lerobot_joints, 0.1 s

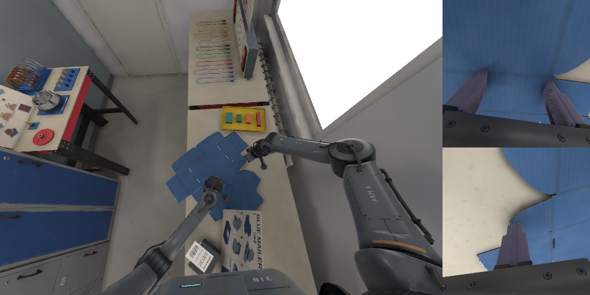R joints 68 28 -120 69 -32 1 101, 499 -184 47, 8 24 -97, -55 82 16, 0. L joints -2 1 -42 82 19 -78 52, 339 24 17, 6 3 -100, -49 87 -1, 85. Torso joints 666. Base. Head -4 67. Camera 218 -4 925, 39 -3 -92, -7 -100 0
{"right_j1.pos": 67.7, "right_j2.pos": 28.1, "right_j3.pos": -120.5, "right_j4.pos": 69.1, "right_j5.pos": -32.4, "right_j6.pos": 1.5, "right_j7.pos": 100.9, "right_grip.pos": 0, "left_j1.pos": -1.9, "left_j2.pos": 0.8, "left_j3.pos": -41.8, "left_j4.pos": 81.7, "left_j5.pos": 19.3, "left_j6.pos": -77.6, "left_j7.pos": 52.2, "left_grip.pos": 91, "t1.pos": 666.2, "forward.pos": 0.0, "left.pos": 0.0, "turn_left.pos": 0.0, "pan.pos": -4.1, "tilt.pos": 67.3}

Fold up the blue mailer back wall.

{"right_j1.pos": 67.7, "right_j2.pos": 28.1, "right_j3.pos": -120.5, "right_j4.pos": 69.1, "right_j5.pos": -32.4, "right_j6.pos": 1.5, "right_j7.pos": 100.9, "right_grip.pos": 1, "left_j1.pos": -1.3, "left_j2.pos": 0.8, "left_j3.pos": -42.4, "left_j4.pos": 81.0, "left_j5.pos": 19.8, "left_j6.pos": -77.7, "left_j7.pos": 52.6, "left_grip.pos": 91, "t1.pos": 666.0, "forward.pos": 0.0, "left.pos": 0.0, "turn_left.pos": 0.0, "pan.pos": -4.1, "tilt.pos": 67.3}
